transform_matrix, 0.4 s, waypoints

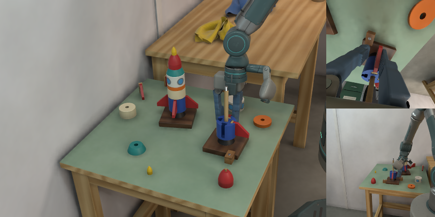R 424 238 62, -1 18 -98, -100 5 2, 29. Base. Camera 151 1320 823, 36 -77 -54, -92 -38 -7
matrix: -0.047 -0.999 -0.009 0.424 -0.983 0.045 0.179 0.238 -0.179 0.017 -0.984 0.062; gripper: 0.029
base: 0.000 0.000 0.000

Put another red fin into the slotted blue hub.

matrix: -0.047 -0.999 -0.009 0.417 -0.983 0.045 0.179 0.228 -0.179 0.017 -0.984 0.072
